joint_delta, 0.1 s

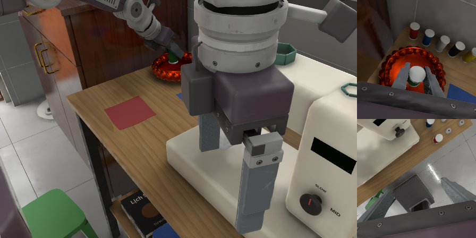R joints 20 10 110 0 60 2, 359 -297 273, 0 0 -100, -38 -93 0, 110. L joints 13 78 45 1 14 -1, 735 338 80, 66 14 -74, 21 -98 0, 30. Torso joints 650. Camera 180 -468 536, 45 66 -60, 81 -59 -4

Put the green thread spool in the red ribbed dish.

L499562431498505503493
